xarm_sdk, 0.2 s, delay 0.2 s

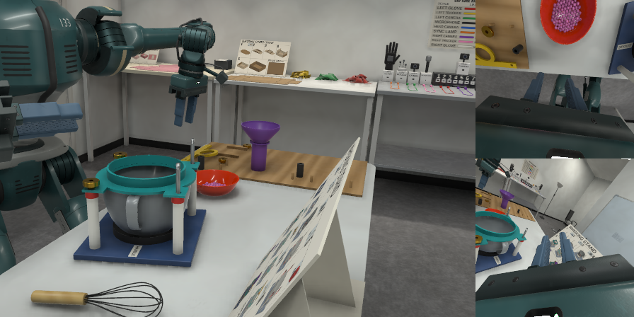R 568 -218 307, 24 97 -1, 69 -16 71, 20. L 271 299 182, -14 -4 -99, 20 -98 1, 41. Base. Camera 1096 -540 439, -58 76 -29, 79 62 4
right.set_servo_cartesian([568.4, -217.9, 307.3, 90.8, -45.1, 165.5])
right.set_gripper_position(152)
left.set_servo_cartesian([271.1, 298.6, 182.0, 179.2, 8.5, 11.5])
left.set_gripper_position(320)
base.move(0.0, 0.0, 0.0)

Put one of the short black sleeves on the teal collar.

right.set_servo_cartesian([568.4, -217.7, 307.3, 90.9, -45.1, 165.4])
left.set_servo_cartesian([247.5, 396.0, 124.4, 179.7, 11.6, 19.1])
